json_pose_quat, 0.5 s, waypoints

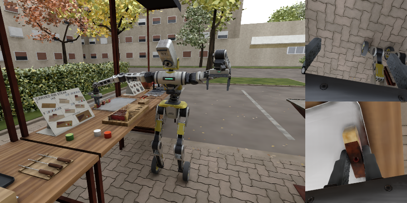R 202 -764 39, 0 0 -100, -1 -100 0, 22. L 464 419 322, 0 0 -100, 0 -100 0, 110. Base. Camera 1593 404 518, -90 -35 -26, -35 94 -1
{"right": {"position": [0.202, -0.764, 0.039], "rotation": [0.001, 1.000, -0.006, 0.000], "gripper": 0.022}, "left": {"position": [0.464, 0.419, 0.322], "rotation": [0.000, 1.000, 0.001, 0.000], "gripper": 0.110}, "base": [0.000, 0.000, 0.000]}

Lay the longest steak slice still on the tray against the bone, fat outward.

{"right": {"gripper": 0.016}}
